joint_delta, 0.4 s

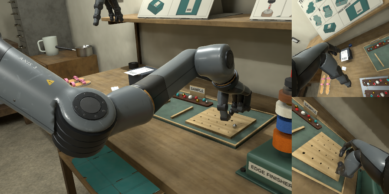R joints 10 53 -1 85 45 -60 14, 590 -548 45, 0 0 -100, 97 -23 0, 7, tips 17 30 107, 25 63 109, 6 43 75, -13 40 66. L joints 103 30 -70 68 -109 82 -120, 618 -94 323, 0 0 -100, -100 0 0, 96, tips 17 13 122, 29 -106 123, 6 -107 125, -18 -107 121. Torso joints 650. Camera -114 -773 392, 75 56 -35, 57 -82 -8

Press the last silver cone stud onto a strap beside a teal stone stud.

R510502496463514516469501t500500500i500500500m500500500r500500499 L500500500499500500500500
